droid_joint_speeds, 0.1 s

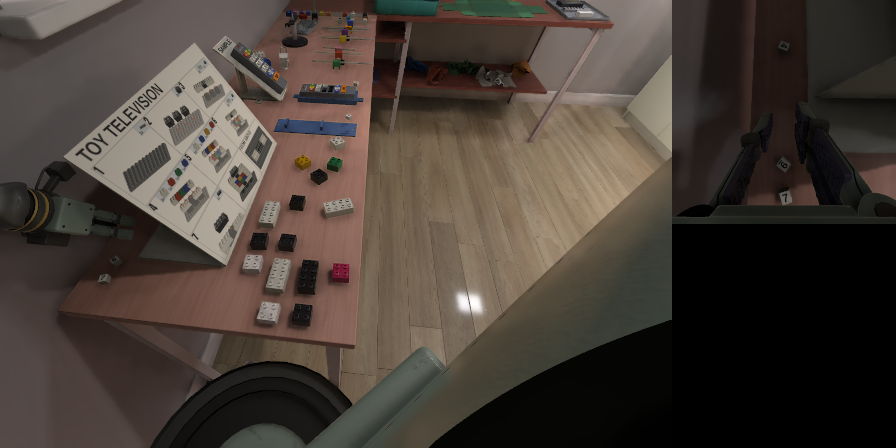R joints -76 87 76 107 83 74 10, 756 106 55, 37 -33 -87, -67 -74 0, 26. Torso joints 531. Base. Camera 218 -44 495, 51 -37 -78, -58 -81 0

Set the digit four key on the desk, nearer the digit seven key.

[0.17, 0.03, 0.03, -0.11, 0.04, -0.03, -0.06, 0.78, 0.000, 0.000, 0.000, 0.00]
